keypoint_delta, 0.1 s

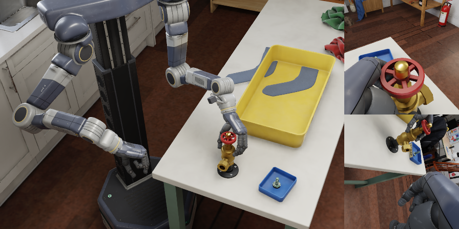R -200 1229 1065, 12 94 -32, 93 0 36, 15, tips 15 26 124, 15 68 126, 7 43 74, -10 40 66, -21 39 60. L 119 1287 1207, -35 84 -42, -77 0 64, 51, tips 19 -14 125, 21 -81 126, 4 -81 125, -12 -73 122, -27 -76 109. Base. Camera 1405, -5 67 74, 100 7 0

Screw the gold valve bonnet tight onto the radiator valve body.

R500500500504500501495500498t500500500i500500500m500500500r500500500l500500500 L500500500486500511513500487t498514499i500488500m500487500r500486500l500486500 B500500500
